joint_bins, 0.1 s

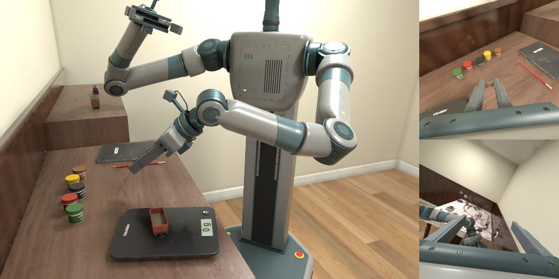R joints 51 59 0 143 -99 62 11, 500 -217 449, 72 69 -7, 68 -66 32, 128. L joints 64 11 -57 83 -108 63 -15, 705 -161 93, 20 -74 -64, -96 -28 2, 27. Torso joints 761. Camera 1275 323 436, -85 -40 -35, -43 90 0

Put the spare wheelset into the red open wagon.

128 128 128 128 128 128 128 255 129 133 129 128 121 128 138 46 128
